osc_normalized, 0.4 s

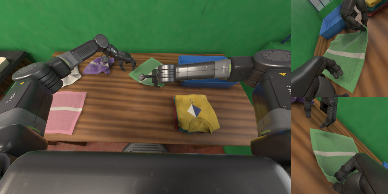R 472 -48 58, 0 0 -100, 99 14 0, 0, tips 15 36 125, 24 49 125, 5 53 126, -10 43 56, -22 42 51. L 588 129 61, 2 -7 -100, -21 97 -8, 43, tips 15 -18 125, 23 -76 125, 6 -76 126, -10 -40 66, -21 -39 59. Base. Camera 82 2 565, 50 1 -87, 2 -100 0

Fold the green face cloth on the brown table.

[0.000, 0.000, 0.000, 0.000, 0.000, 0.000, 1.00, 0.000, 0.000, 0.000, 0.000, 0.000, 0.000, 0.000, 0.000, 0.000, 0.000, 0.000, 0.000, 0.000, 0.000, 0.000, -0.005, -0.053, -0.048, 0.000, 0.006, -0.069, 0.10, 0.000, 0.000, 0.000, 0.000, 0.000, 0.000, 0.000, 0.000, 0.000, 0.000, 0.000, 0.000, 0.000, 0.000, 0.000, 0.000, 0.000, 0.000]
